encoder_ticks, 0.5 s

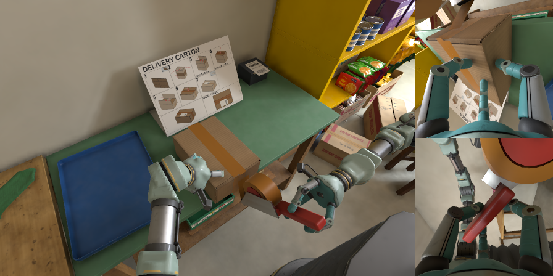R joints 67 38 -90 129 -20 -6 -54, 368 93 182, 9 100 0, -60 5 -80, 46, tips 0 -8 146, 26 26 145, -42 22 146. L joints 86 45 -85 79 -89 73 117, 614 187 119, 20 -58 -79, -26 75 -61, 49, tips 0 32 147, 28 -16 146, -28 -16 146. Torso joints 271. Base. Camera 320 380 733, 52 -35 -78, -57 -82 -2
2810,2485,1020,3515,1825,1975,1437,46,0,-8,146,26,26,145,-42,22,146,3032,2560,1078,2951,1035,2884,3377,49,0,32,147,28,-16,146,-28,-16,146,271,0,0,2048

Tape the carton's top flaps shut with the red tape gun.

2797,2485,1017,3505,1827,1985,1440,31,0,5,139,31,8,144,-40,17,145,3027,2556,1070,2950,1024,2879,3384,48,0,32,147,28,-9,146,-32,-12,147,271,0,0,2048
